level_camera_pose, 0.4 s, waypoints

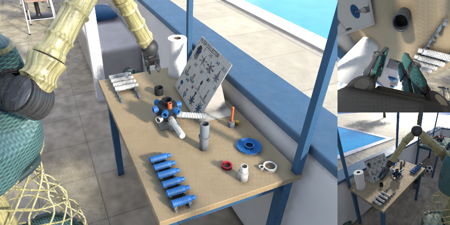R -100 816 1623, 2 79 61, -98 14 -15, 37. Base. Camera 1775, -1 57 82, 100 2 0
R475704656502579561402514485037 B500500500

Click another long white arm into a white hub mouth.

R457703670506581558406485531037
